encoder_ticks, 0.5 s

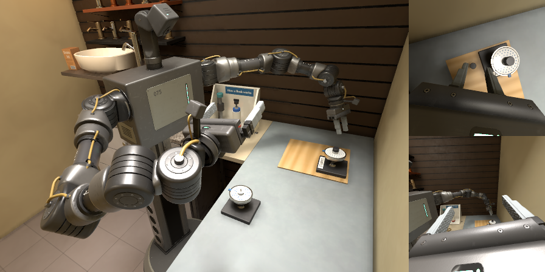R joints 72 39 -37 86 -47 55 -116, 553 -147 586, -20 97 17, 97 16 19, 110. L joints 94 63 -116 55 -49 22 -105, 593 653 174, 39 -11 -92, -28 -96 0, 39. Torso joints 856. Base. Camera 853 -527 803, -63 59 -50, 72 69 -9
2869,2493,1622,3027,1517,2678,734,110,3117,2763,729,2672,1494,2296,852,39,856,0,0,2048

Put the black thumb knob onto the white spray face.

2869,2493,1622,3027,1518,2679,733,110,2918,2688,754,2529,1654,2353,877,39,856,0,0,2048
